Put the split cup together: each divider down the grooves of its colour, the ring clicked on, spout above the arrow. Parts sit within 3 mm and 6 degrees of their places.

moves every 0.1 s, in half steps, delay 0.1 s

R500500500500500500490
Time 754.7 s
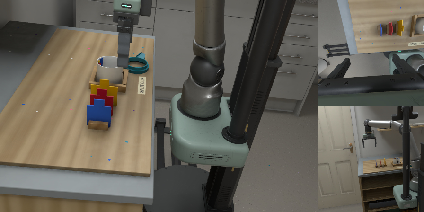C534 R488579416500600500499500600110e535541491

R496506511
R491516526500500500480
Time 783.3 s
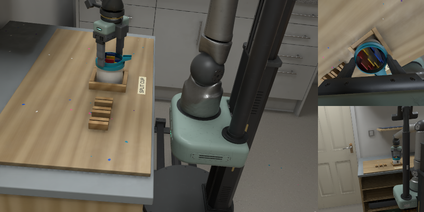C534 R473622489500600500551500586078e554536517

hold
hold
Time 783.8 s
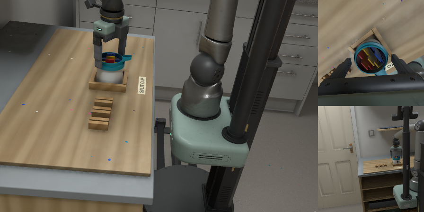C534 R473621489500600500551500586104e554536517

R500450500
R500438500
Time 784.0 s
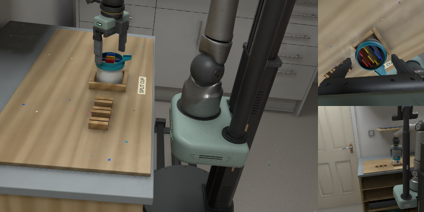C534 R473617489500600500551500586104e555536518

R500434500
R500438500
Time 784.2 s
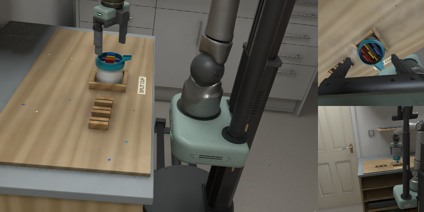C534 R473609489500600500551500586104e556537519

R500450500
R500464500
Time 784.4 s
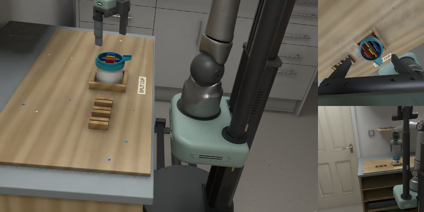C534 R473603489500600500551500586104e557537519

R500482500
hold
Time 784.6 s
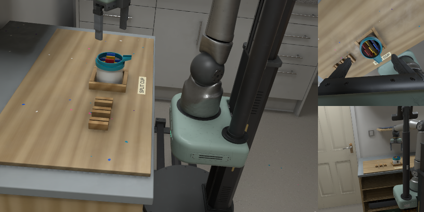C534 R473599489500600500551500586104e558537519

hold
hold
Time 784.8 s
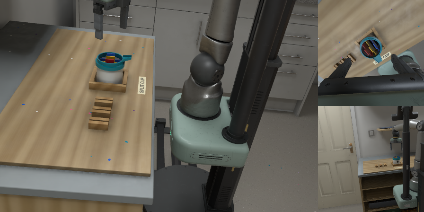C534 R473599489500600500551500586104e558537519

R500500500
hold
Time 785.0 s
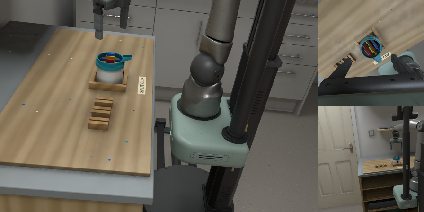C534 R473599489500600500551500586104e558537519

hold
hold
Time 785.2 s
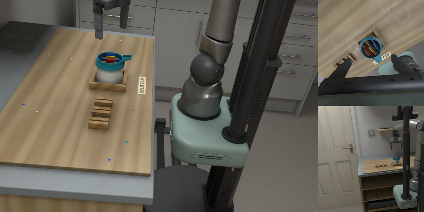C534 R473599489500600500551500586104e558537519

hold
hold
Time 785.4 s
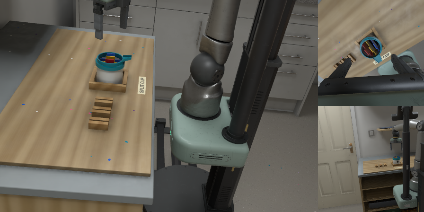C534 R473599489500600500551500586104e558537519

done
